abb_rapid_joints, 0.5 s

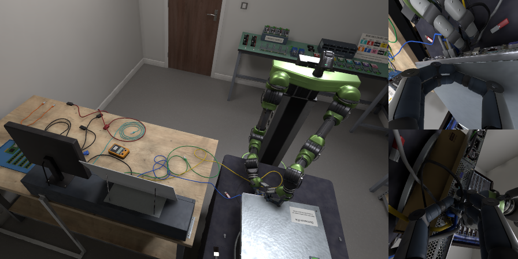R joints 7 5 104 28 -51 -67, 684 -150 899, 75 65 12, -43 36 83, 1, tips 0 -8 141, 12 15 146, -12 7 142. L joints -28 63 45 -14 -96 -81, 728 -167 938, 6 -53 -85, 39 80 -47, 0, tips 0 3 127, 12 -6 128, -12 -4 131. Torso joints 479. Base. Camera 1466 -523 2107, -70 -11 -70, -24 97 8
T_ROB_R: MoveAbsJ [6.6,5.3,104.5,27.6,-51.4,-66.8], vmax, fine, tool0;
T_ROB_R: g_MoveTo 1.2;
T_ROB_R: Set_thumb [0.0,-7.6,141.4];
T_ROB_R: Set_index [11.5,14.6,146.4];
T_ROB_R: Set_middle [-11.5,6.8,142.5];
T_ROB_L: MoveAbsJ [-28.1,63.4,45.1,-13.6,-96.0,-81.4], vmax, fine, tool0;
T_ROB_L: g_MoveTo 0.0;
T_ROB_L: Set_thumb [0.0,2.8,126.8];
T_ROB_L: Set_index [11.5,-5.6,128.4];
T_ROB_L: Set_middle [-11.5,-4.5,130.7];
Set_torso [479.5];
Set_base [0.0,0.0,0.0];

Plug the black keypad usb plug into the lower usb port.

T_ROB_R: MoveAbsJ [6.4,6.2,103.7,27.4,-51.4,-66.7], vmax, fine, tool0;
T_ROB_R: g_MoveTo 0.0;
T_ROB_R: Set_thumb [0.0,0.3,138.2];
T_ROB_R: Set_index [11.5,14.5,146.5];
T_ROB_R: Set_middle [-11.5,-12.0,132.2];
T_ROB_L: MoveAbsJ [-28.1,62.8,45.1,-13.5,-95.6,-81.4], vmax, fine, tool0;
T_ROB_L: Set_thumb [0.0,4.3,128.2];
T_ROB_L: Set_index [11.5,-3.7,130.3];
T_ROB_L: Set_middle [-11.5,-4.7,130.5];
Set_base [0.1,0.0,0.0];
